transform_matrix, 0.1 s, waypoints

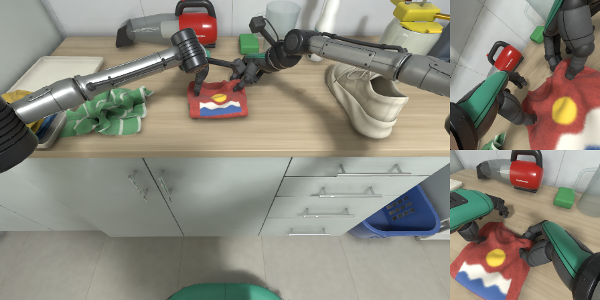R 659 -31 901, -18 55 -82, 98 15 -12, 7, tips 16 40 121, 23 62 124, 6 61 123, -10 40 63, -21 39 56. L 677 75 912, 24 17 -95, -97 12 -22, 73, tips 15 -3 124, 24 -90 125, 7 -90 125, -10 -40 66, -21 -39 59. Base. Head 0 46. Camera 131 0 1292, 60 0 -80, 0 -100 0
right matrix: -0.058 0.981 -0.184 0.659 0.824 0.151 0.546 -0.031 0.564 -0.120 -0.817 0.901; gripper: 0.007; thumb: 0.016 0.040 0.121; index: 0.023 0.062 0.124; middle: 0.006 0.061 0.123; ring: -0.010 0.040 0.063; little: -0.021 0.039 0.056
left matrix: -0.079 -0.967 0.241 0.677 -0.977 0.123 0.174 0.075 -0.198 -0.222 -0.955 0.912; gripper: 0.073; thumb: 0.015 -0.003 0.124; index: 0.024 -0.090 0.125; middle: 0.007 -0.090 0.125; ring: -0.010 -0.040 0.066; little: -0.021 -0.039 0.059
base: 0.000 0.000 0.000
head: 0.001 0.801

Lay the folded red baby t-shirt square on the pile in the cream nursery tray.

right matrix: -0.069 0.972 -0.224 0.657 0.823 0.183 0.537 -0.031 0.563 -0.147 -0.813 0.901; gripper: 0.000; thumb: 0.017 0.048 0.119; index: 0.023 0.058 0.123; middle: 0.005 0.056 0.122; ring: -0.010 0.041 0.059; little: -0.020 0.040 0.055
left matrix: -0.079 -0.969 0.235 0.677 -0.977 0.123 0.176 0.075 -0.199 -0.216 -0.956 0.911; thumb: 0.016 -0.003 0.124; middle: 0.006 -0.090 0.125; ring: -0.010 -0.040 0.065
base: -0.001 0.000 0.000
head: 0.009 0.800
